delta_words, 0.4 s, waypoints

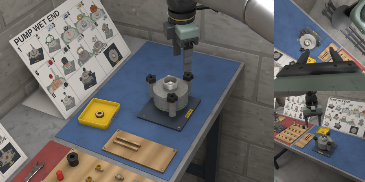R 74 607 883, -1 100 0, 26 1 -97, 70. Camera 1714, -5 62 78, 100 8 0

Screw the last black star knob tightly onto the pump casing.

R right 20 near 4 ccw 10
